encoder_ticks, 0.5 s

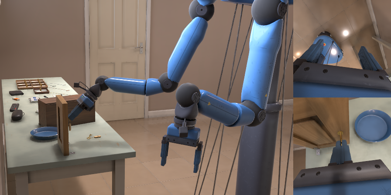R joints 31 16 77 26 -55 143, 627 -455 133, 71 -1 -71, -2 -100 0, 3. L joints 12 1 114 1 -110 -143, 437 287 161, 8 0 -100, 74 -67 6, 94. Torso joints 804. Base. Camera 956 1205 615, -39 -89 -22, -92 39 2
2403,2234,2923,2340,1418,3670,3,2180,2058,3341,2056,798,417,94,804,0,0,2048

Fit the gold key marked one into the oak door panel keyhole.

2402,2236,2919,2339,1420,3671,25,2180,2058,3341,2056,798,417,94,804,0,0,2048
